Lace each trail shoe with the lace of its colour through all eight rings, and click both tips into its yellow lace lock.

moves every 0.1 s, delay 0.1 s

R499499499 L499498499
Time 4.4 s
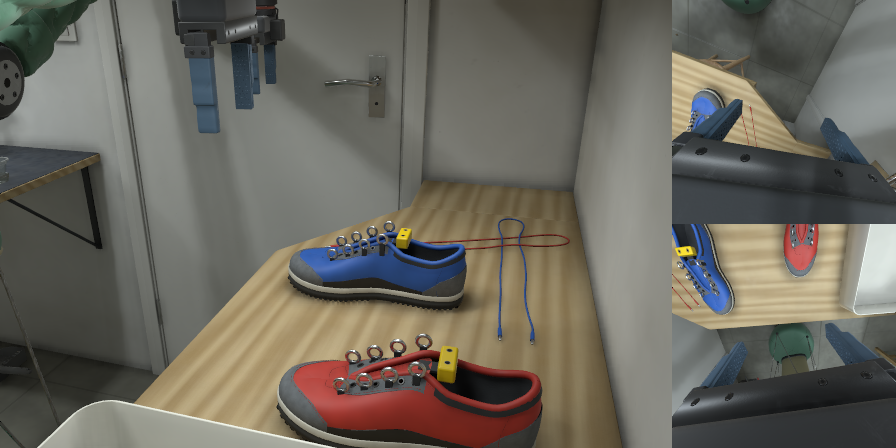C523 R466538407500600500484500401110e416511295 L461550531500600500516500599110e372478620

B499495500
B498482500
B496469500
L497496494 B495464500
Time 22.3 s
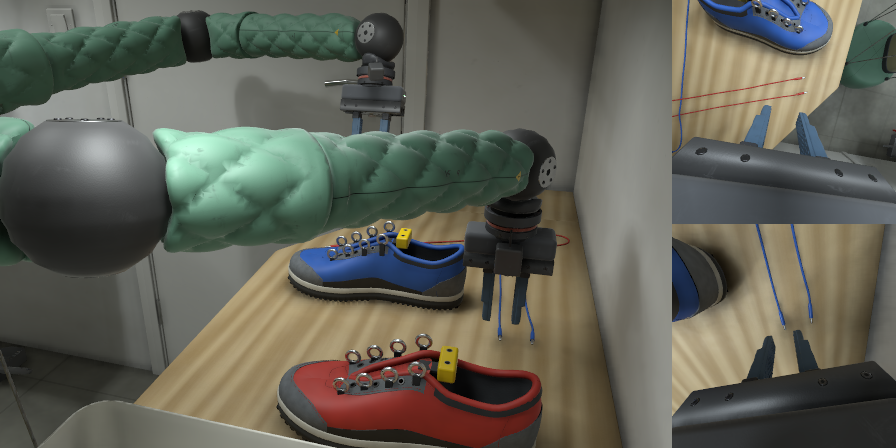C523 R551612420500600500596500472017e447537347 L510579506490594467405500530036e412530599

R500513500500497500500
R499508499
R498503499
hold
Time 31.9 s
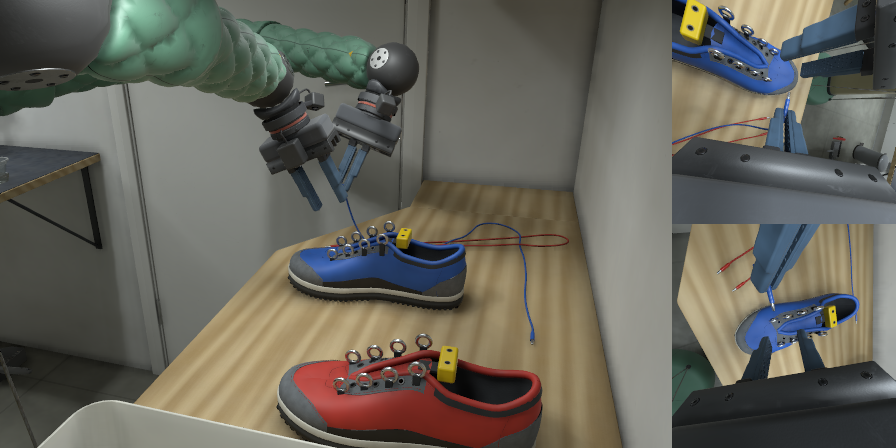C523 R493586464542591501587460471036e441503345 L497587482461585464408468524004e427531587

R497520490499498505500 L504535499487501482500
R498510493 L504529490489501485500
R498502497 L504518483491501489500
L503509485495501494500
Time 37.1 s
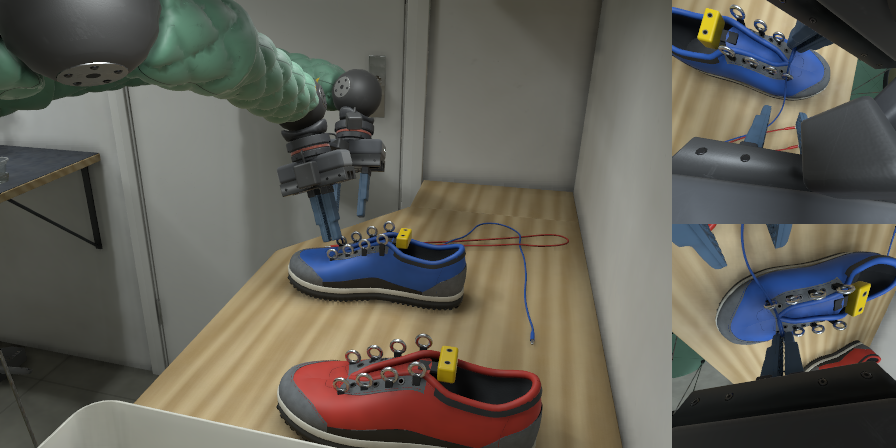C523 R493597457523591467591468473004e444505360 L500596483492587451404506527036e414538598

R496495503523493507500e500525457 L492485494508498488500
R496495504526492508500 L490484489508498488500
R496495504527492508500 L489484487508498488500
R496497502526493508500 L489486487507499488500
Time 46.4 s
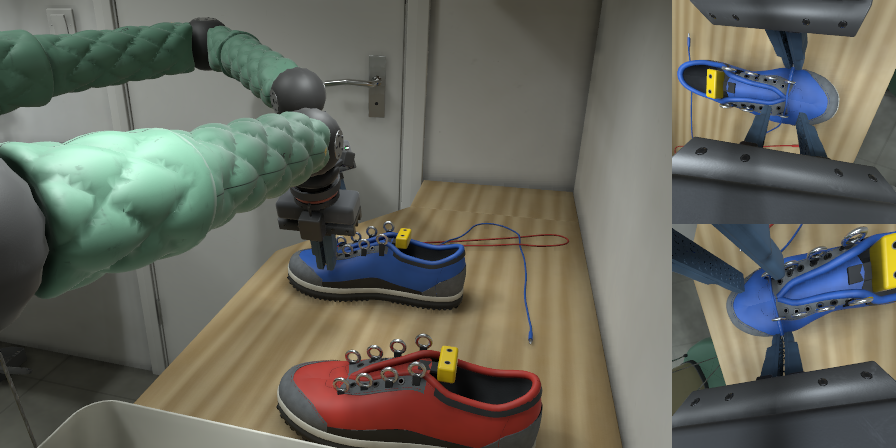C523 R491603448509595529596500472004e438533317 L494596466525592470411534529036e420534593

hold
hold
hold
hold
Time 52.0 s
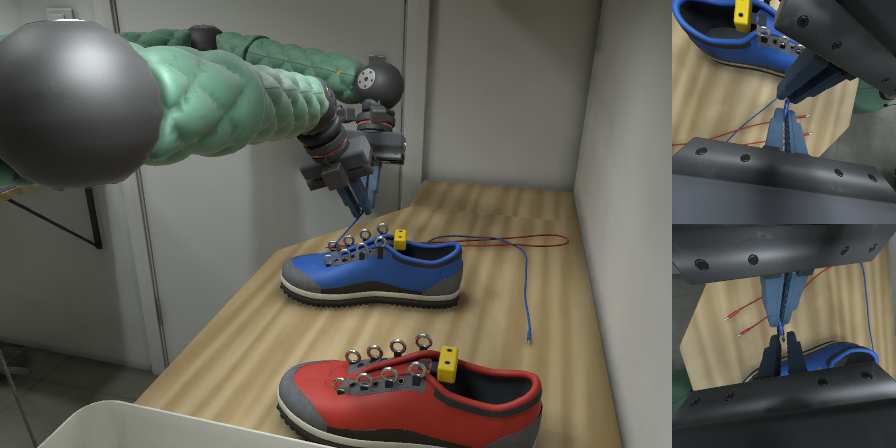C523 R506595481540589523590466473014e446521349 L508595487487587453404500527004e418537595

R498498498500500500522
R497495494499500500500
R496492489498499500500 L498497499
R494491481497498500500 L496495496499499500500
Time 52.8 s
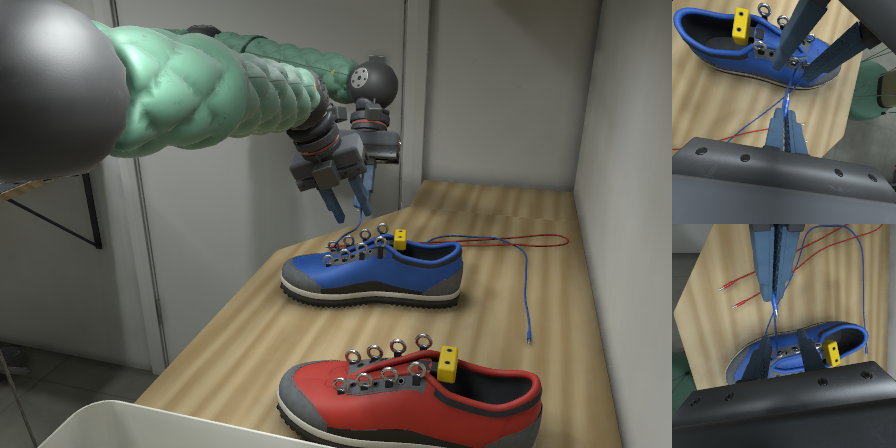C523 R502592467538591518592466480036e444517340 L505594482489585449402500522004e417537595

R486500469495498501500e495498482 L486504476497495501500
R489499475496498501500e496499486 L490506481497496500500
R492499482497498501500e498501492 L495508487498498500500
R495498490 L499509492
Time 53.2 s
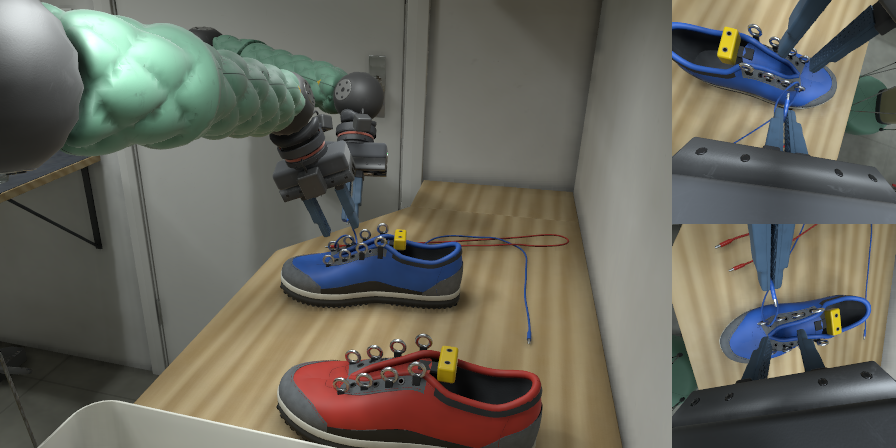C523 R496592455536592513593466486036e441513330 L500597474491583445401500516004e418539595

R498499496499500500500 L501509496
L502507498
L501504498
hold
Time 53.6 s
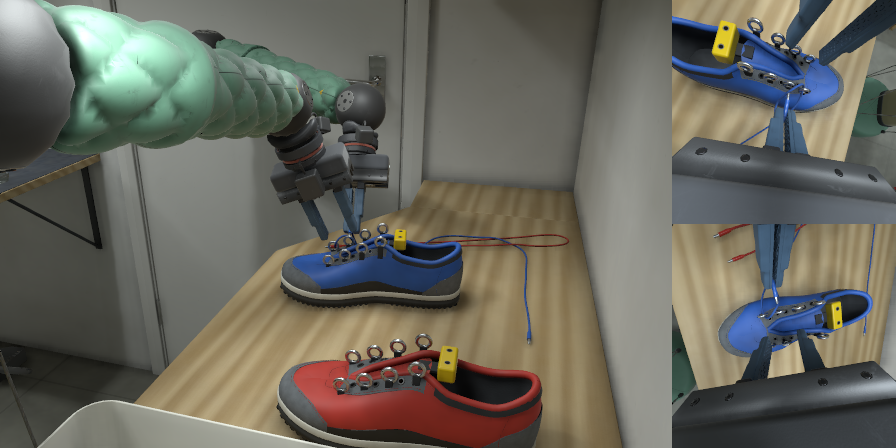C523 R496592454536593512593466487036e440513329 L501601472491583445401500516004e419540594

L499499499
hold
hold
R497497495504499503500
R494497490508497507500 L499497499
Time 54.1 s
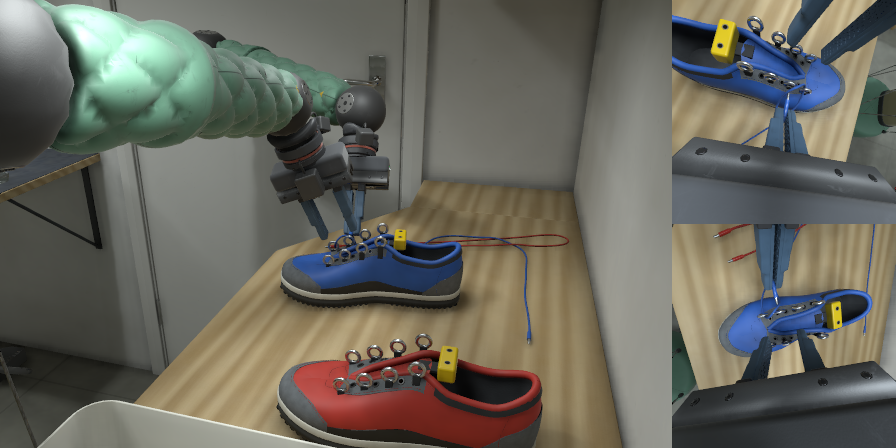C523 R496592454535593513593466487036e440512329 L501601472491583445401500516004e420540594

R490499482512494511500 L497493498503499498500
R486503478516492514500 L495489498505498495500
R485506477517492515500e494529478 L493483497508498492500e501487499
R486508480515493515500e488543468 L491479497511498490500e504482496
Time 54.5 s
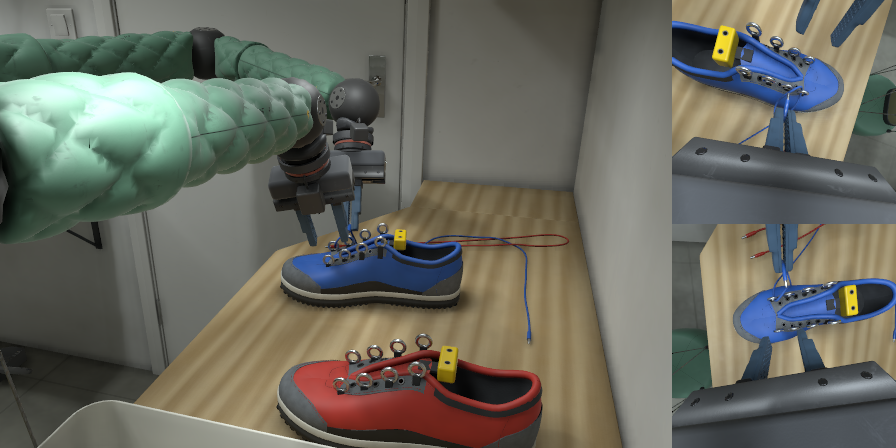C523 R491593446517593533599485491036e436523313 L500599472496586449401504514004e419539594

R489504486511495510500 L491478494513498488500
R493505491506497506500 L491484489514497489500
R497499498 L492490484513497489500
R498501499501500501500 L491499481513497488500
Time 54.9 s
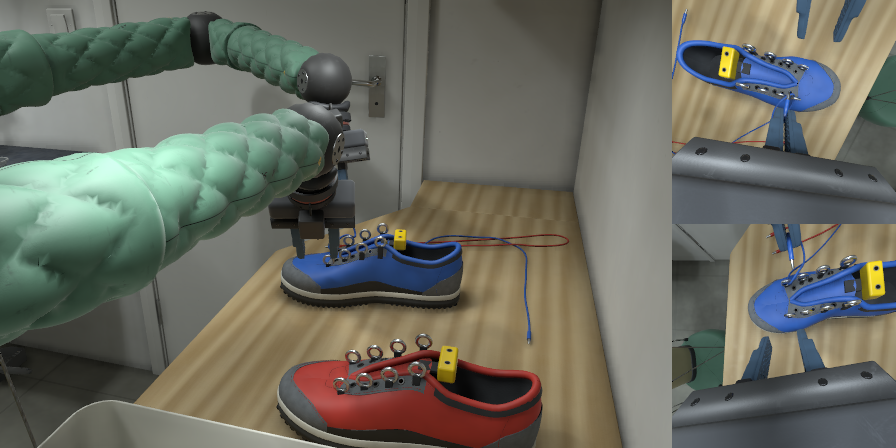C523 R488595441502588547600499496036e431535303 L497591468513593467402518512004e420531593

L489505483513497489500
L488509484512497490500
R499498499 L491510488508498492500
L494511493504499495500
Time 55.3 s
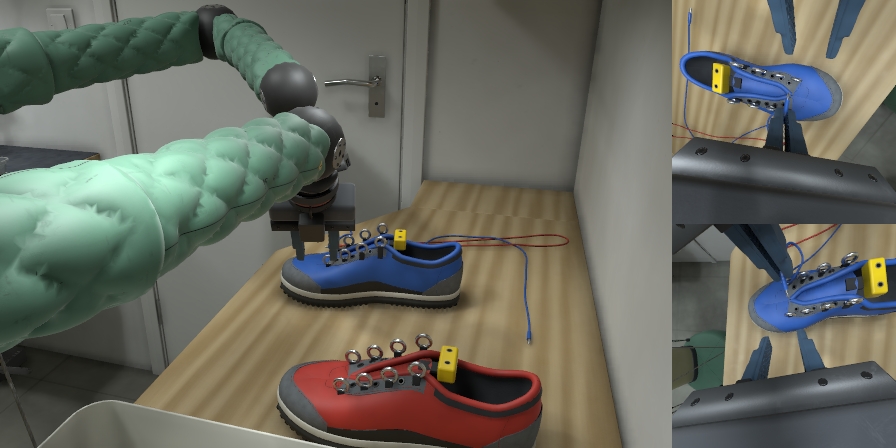C523 R488596441502588547600500496036e431536302 L492594461530594484406532513004e427527586

L497508496502500498500
L498505497
L499502498
hold
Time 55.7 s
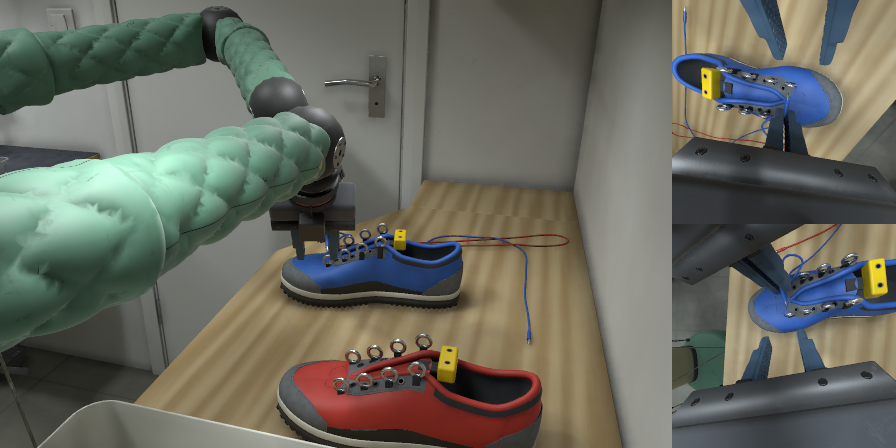C523 R488596441502588547600500496036e431536302 L492598460532594487407534513004e429528584

hold
hold
R500500501500500500478 L499499499498501500500
R501502503 L500500498495502501500
R501505505500499500500 L500502497491503501500e495508505
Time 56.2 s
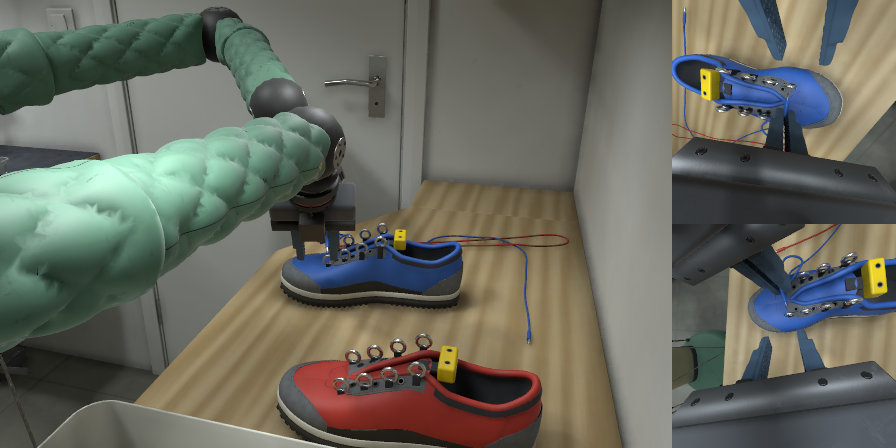C523 R488596441502588547600500496036e431536302 L492598460532594485407534514004e429528584

R502506506 L500504495489504501500
R503507506500499500500 L500504494490504501500
R503508506 L500503493493503501500
R503507506500499499500 L500502491
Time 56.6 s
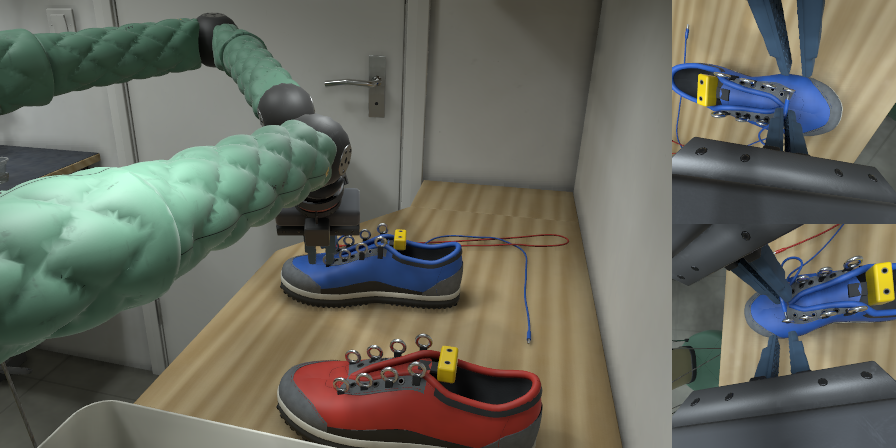C523 R489599444501588547600500497014e433538305 L492600458529591471407534514004e426532588

R503507505 L499502490
R502506502 L498501490499500500500
R501504501500500500500 L498501492
R500502501 L499500495
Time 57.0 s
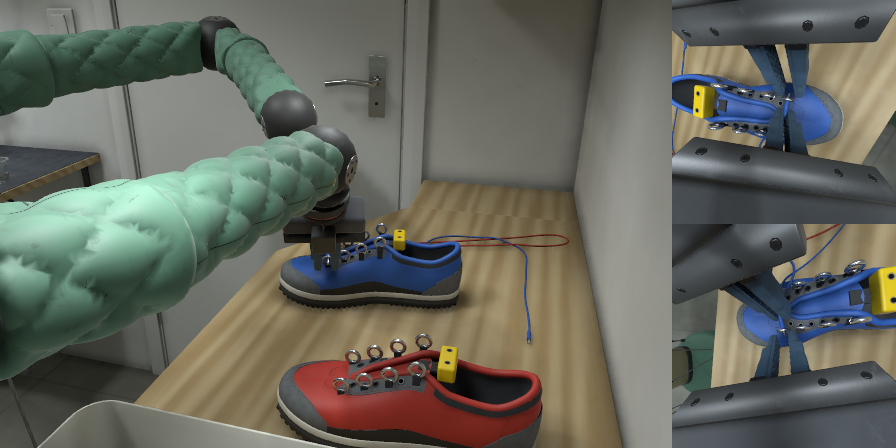C523 R491603446501588547600500498014e434540308 L492602454528590467407534514004e427533587

L499499497
R499499501
R499499501500500500486
hold
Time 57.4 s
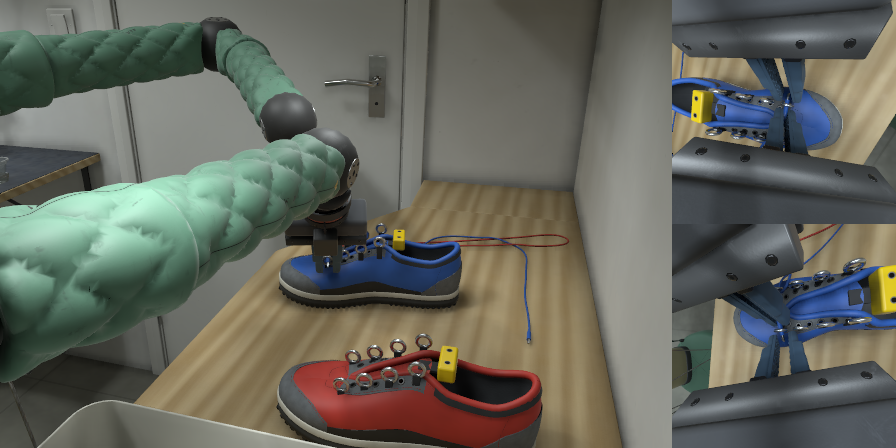C523 R491603446501588547600500498014e434541308 L492602453528590467407534513004e428533586

hold
hold
L499498498500500500510
hold
hold
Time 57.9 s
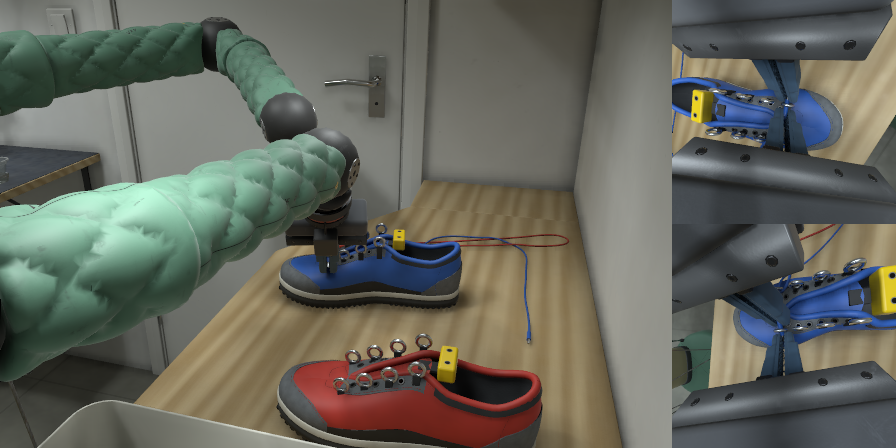C523 R492603446501589546600500498004e434541308 L492602453528590467407534513008e428533586

hold
L498498500
R498499498499500500500 L498496501
R498499496497501500500 L497493501
R498498494493502500500 L496489504
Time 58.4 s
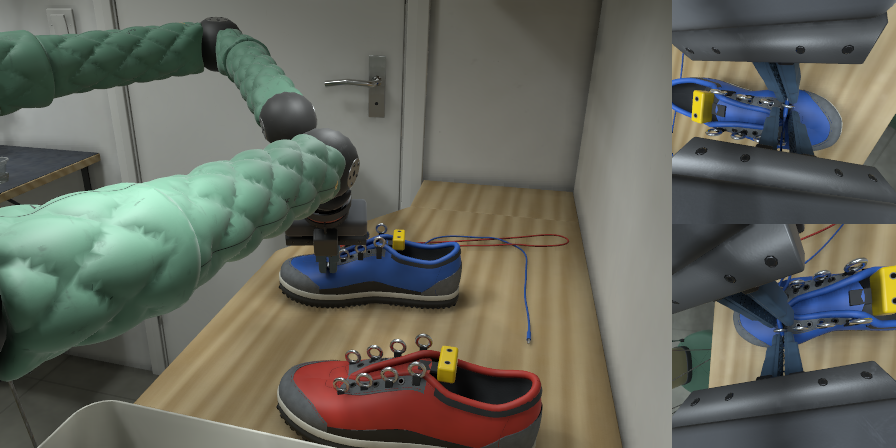C523 R491604446501589546600500498004e434541309 L492602453528590467407534513014e428533586

R498498492490503500500 L496487507500500500522
R498498492489504500500e506482514 L496487511
R499497493490504500500 L497489513
R499497495493503501500 L498492511
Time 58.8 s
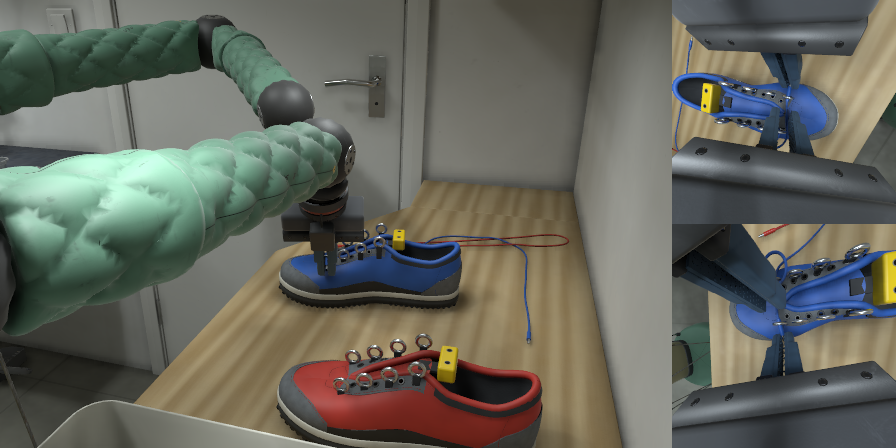C523 R491604444502594534600500494004e436533312 L491597457528590467407534513020e425532589

R498498497496502501500 L499495507e497498503
hold
hold
hold
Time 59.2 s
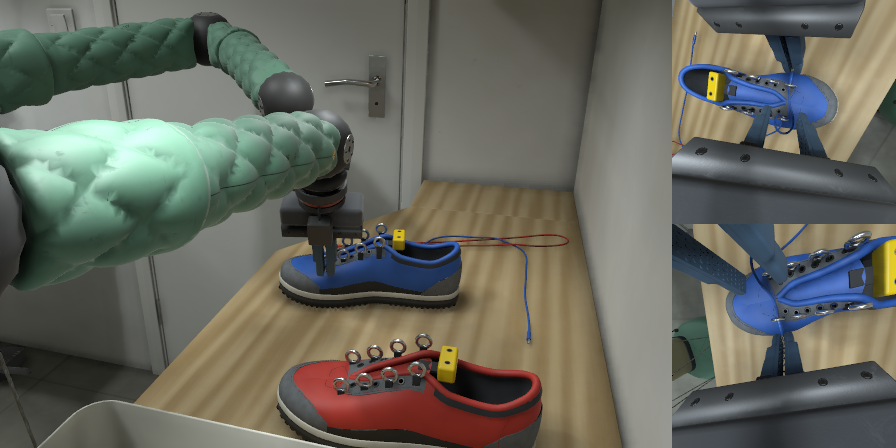C523 R491603443502596527600500491004e437530314 L491596460528590467407534513036e422531591

hold
L498498500
hold
hold
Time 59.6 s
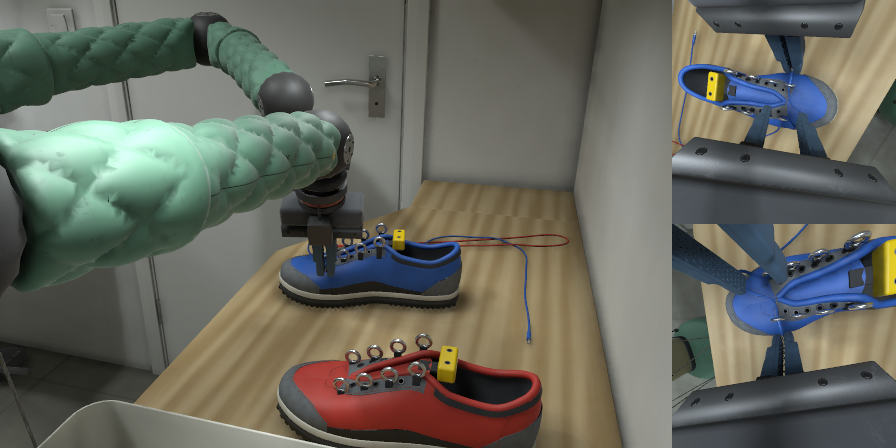C523 R491603443502596527600500491004e437530314 L491596460528590467407534513036e422531592

R499497497497501500500 L500498502
R498496495493503500500 L500497505
R497494494488505501500 L500496507
R496493492486505502500 L499495508
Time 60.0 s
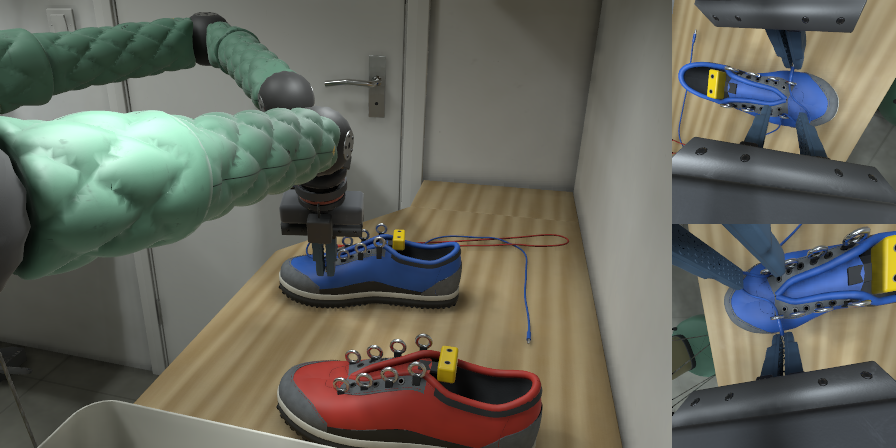C523 R491603442502597523599500489004e437527316 L491595461528590467407534513036e421531592

R497492490487505501500 L499496506
R498492488489504501500
R499493488492503501500e503490513
R499494488494502501500e502493509
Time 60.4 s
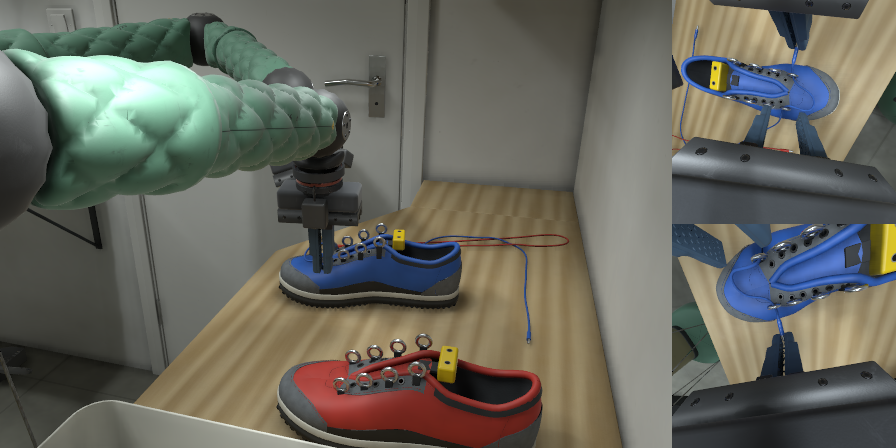C523 R490600438501600504598500482004e439519322 L491594464528590467407534513036e419531594

R499494491496501501500e502497507
R498496495498501501500
R498498497
hold
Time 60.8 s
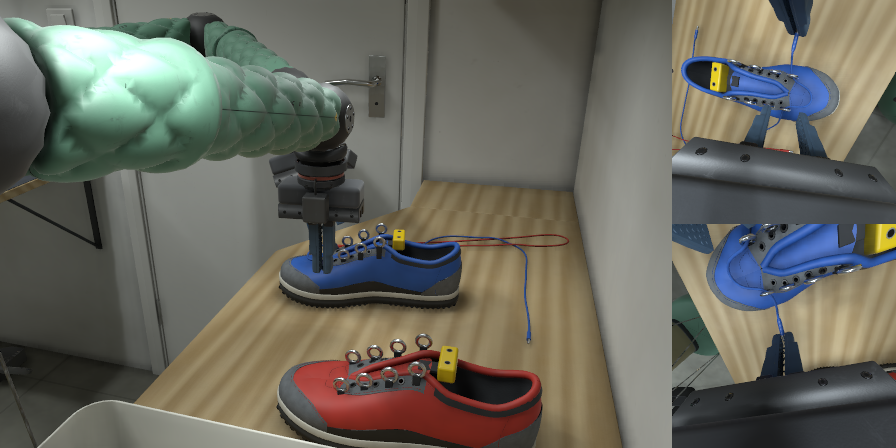C523 R490598434499600497598500479004e438515323 L491594464528590467407534513036e419531594

hold
hold
R498494499500498496500 L500495507499500502500
R498487500499495492500 L500492516498500505500
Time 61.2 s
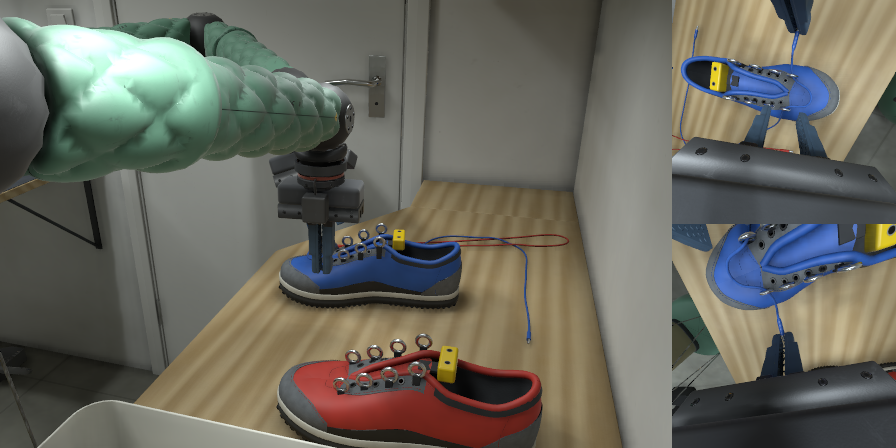C523 R489598434500600497598500479004e438515323 L491594464527590467407533513036e419531594

R498475502499493487500 L502489527497500508500
R498464506499492483500 L506488535496500511500
R501458515498493482500e496470511 L511489538495500512500e487502509
R504458525498496485500e500471525 L514491538494500513478e492502506
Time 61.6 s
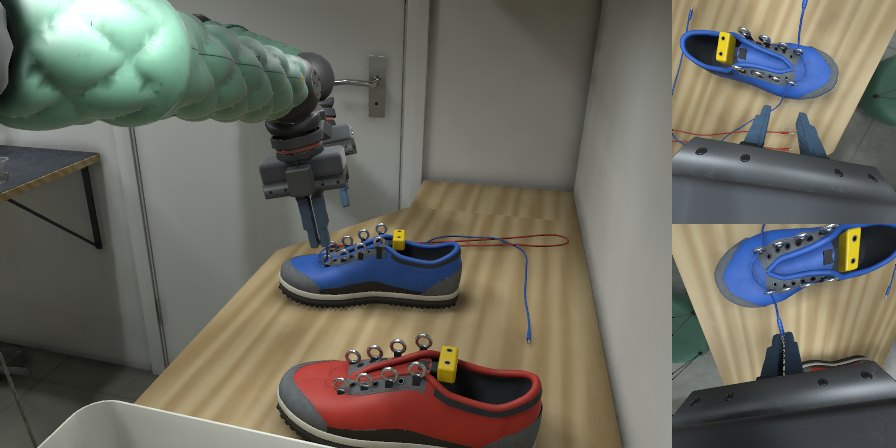C523 R489587436521598496597479490004e436507321 L494590477515591462403521512036e412532599

R508467538499498490500e507482538 L516492539494500513500e495503503
R510481546500499495500e512496546 L515492535495500511500
R512496550503500498500e515509548 L512494527496500509500
R512509550506500500500e516521543 L507495517498500506500
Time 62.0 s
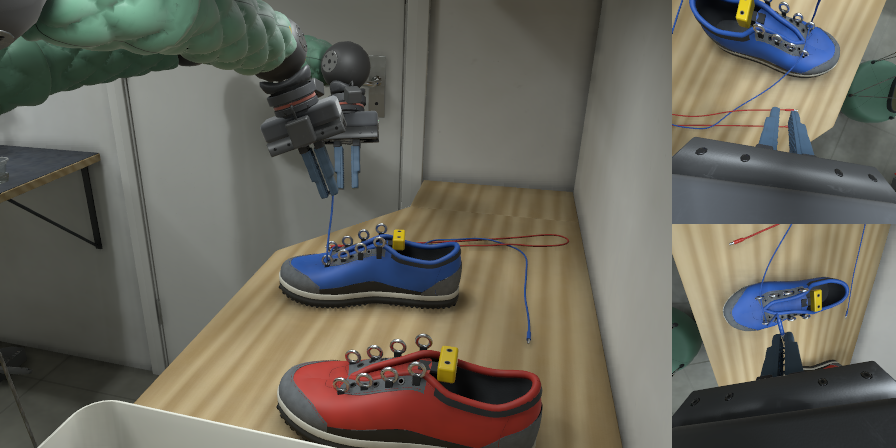C523 R494575454533594495594466493004e437497335 L501587493499589454401504511014e408532602

R511521543509500501500e515531531 L502497504499500503500
R509529535512499500500 L499500493
R506532526512499498500 L497505484
R504530518511499497500 L496507479
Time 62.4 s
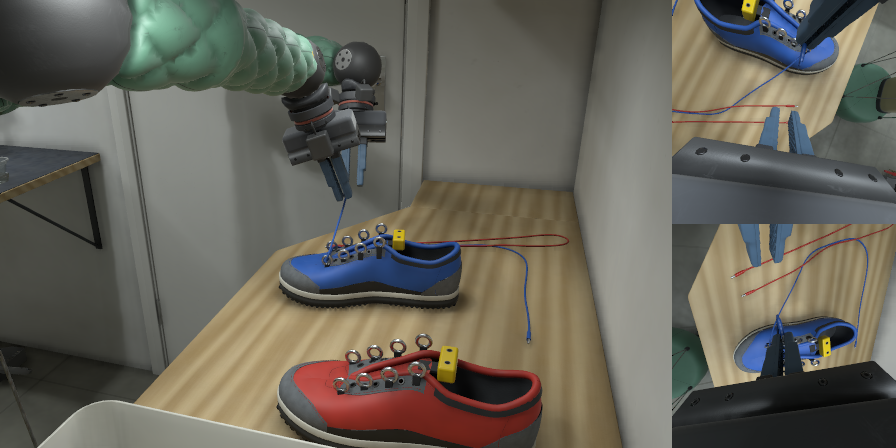C523 R499586472533594508594468489004e443506348 L502588494495588453401500511014e408533602

R502521511508498497500 L497506483
R500512506505499498500 L498502488
R499505503
L498498498
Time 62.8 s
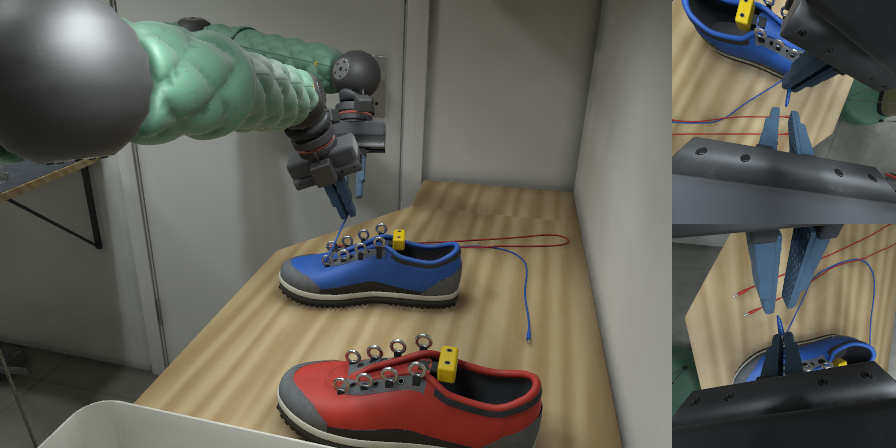C523 R500594477536592518593466487004e445516348 L501591488495588453401500511014e411533600

hold
hold
hold
hold
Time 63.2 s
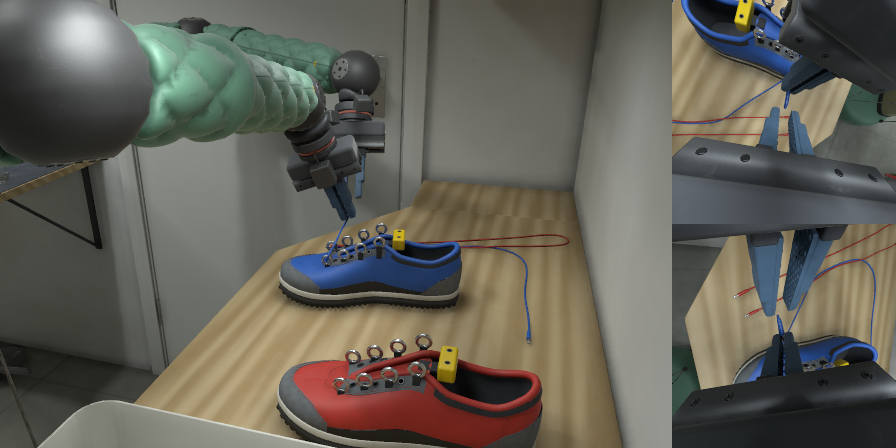C523 R500595477536592518593466487004e445517348 L501591488495588453401500511014e412533600

R499498499
hold
R499498499
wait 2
L498502497
L498505494500499500500
L498508491499498500500
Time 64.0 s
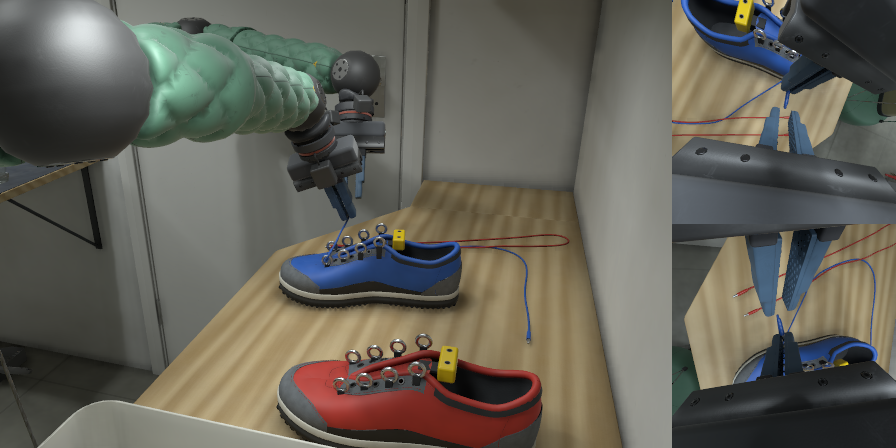C523 R500595477536592518593466487004e445517348 L501591487495588453401500511014e412534600

L497509490498497500500
L497506493
R499498499 L499502496
Re501502505
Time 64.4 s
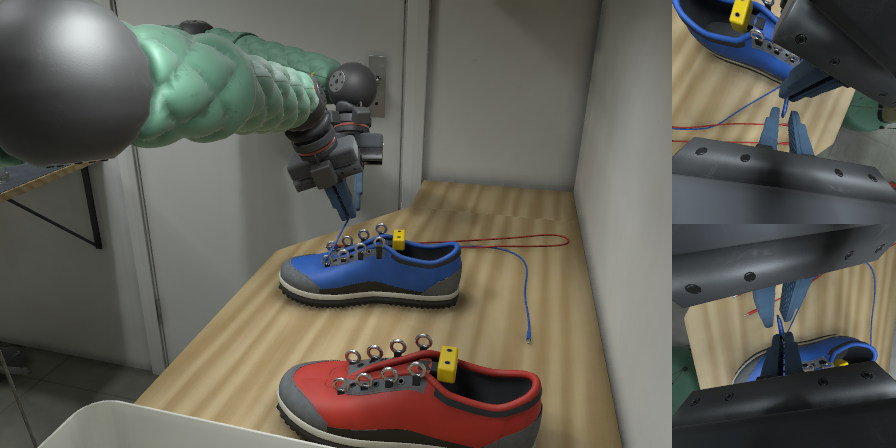C523 R500595477536592518593466487004e445517348 L501595484496587451400500508014e412535599

hold
hold
L498498499500500500486
hold
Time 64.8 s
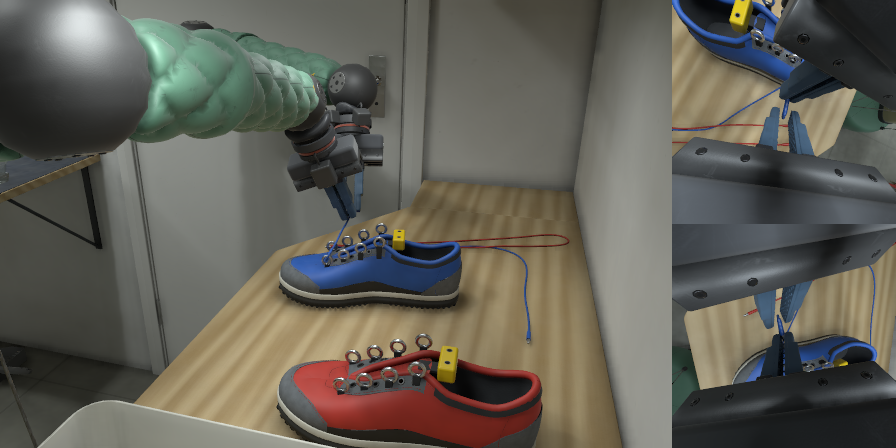C523 R500595477536592518593466487004e445516348 L501595484496587451400500508014e413535599

hold
hold
R499498499500500499510
hold
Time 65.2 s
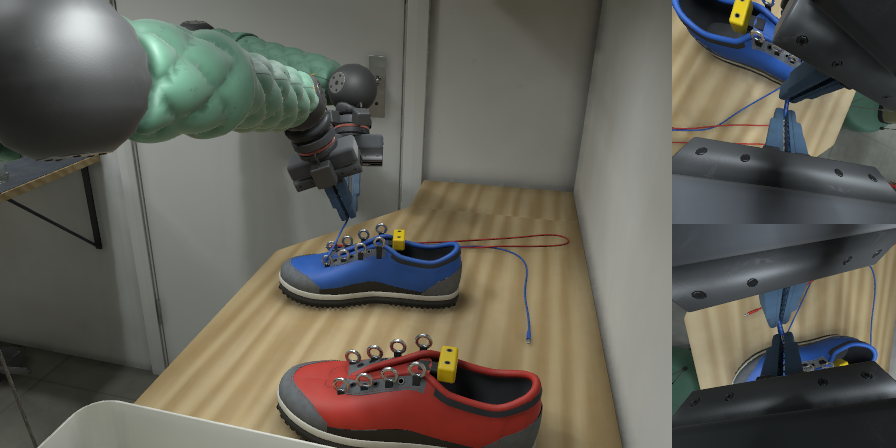C523 R500595477536592518593466487004e445516348 L501595484496587451400500508004e413535599

hold
hold
R499499498500500500522
R498498494
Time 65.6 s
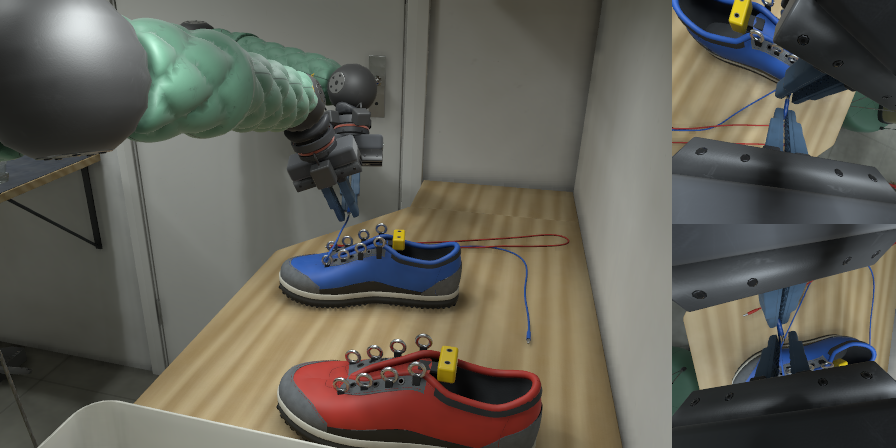C523 R500595477536591518593465487024e445516348 L501595484496587451400500508004e413535599

R497496488 L500499498
R496495479499500500500 L500501494499501500500
R494495472498500500500 L500503489498502500500
R492495468498501500500e495497479 L500506484497503500500
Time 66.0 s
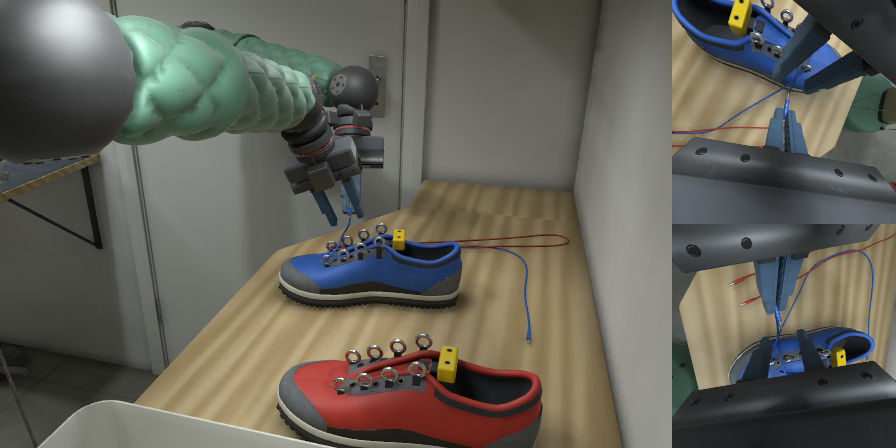C523 R499594470536592517593465488036e444515343 L501596482495586450400500509004e413536598

R492495468498501501500e495496481 L499507480496504500500e514505488
R493495470498501501500 L498507480496504500500
R493496474498501500500 L497506483497503500500
R495497483 L497504488
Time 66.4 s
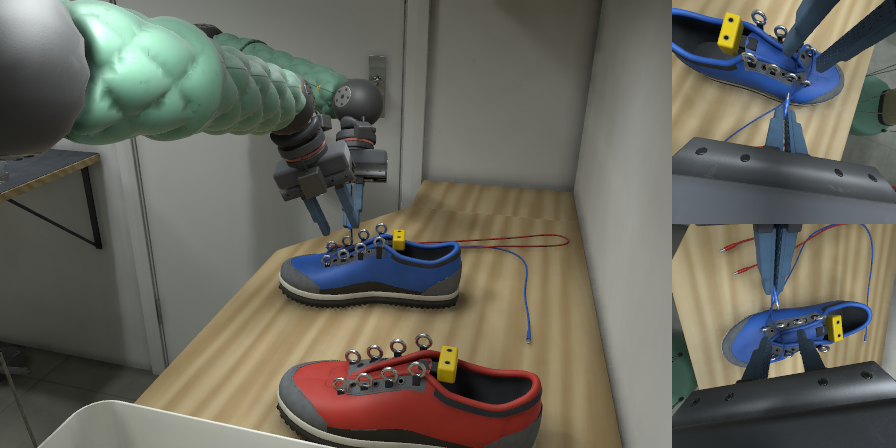C523 R496592457536592514593466487036e441512332 L501600474492584446401500514004e418537595

R497497491499500500500 L498501493
hold
R499499499 L499499499
hold
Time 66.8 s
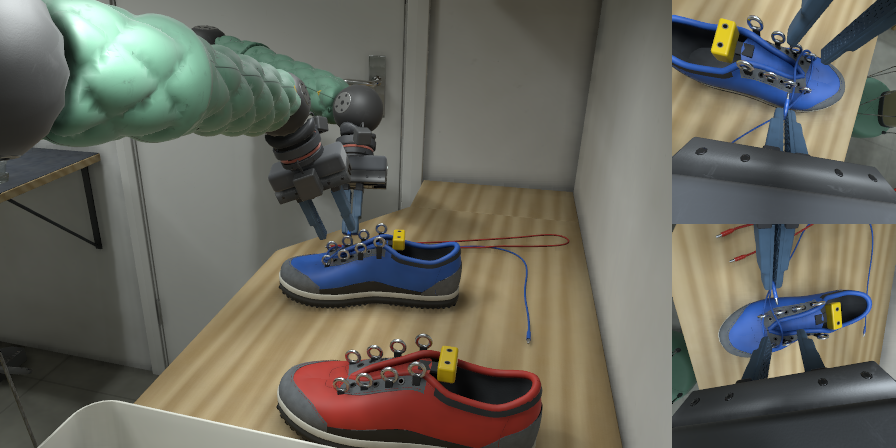C523 R495592454536592513593465488036e440511329 L500601472492583445401500515004e419538594

hold
R500500501500500500474
R501502503
R503505506
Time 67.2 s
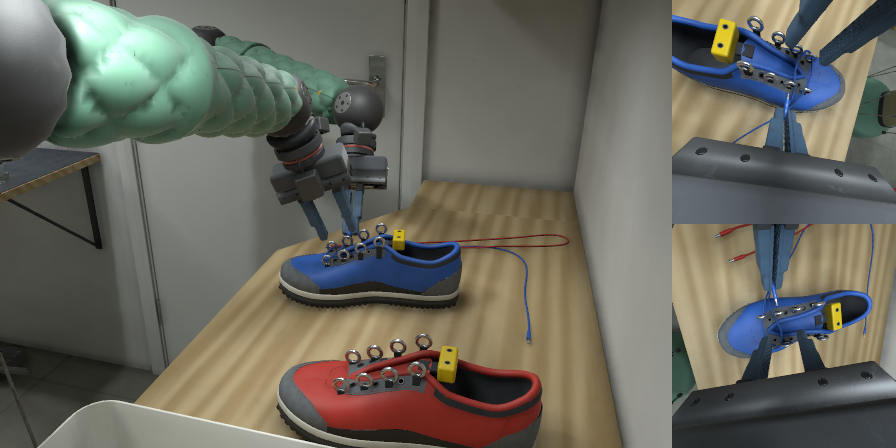C523 R496593454536592513593466488028e440511329 L500601472492583445401500515004e419538594

R505507507
R505508506 L499498498499500500500
R505508504 L498498497498500500500
R503508503e504509509 L498499495497500500500
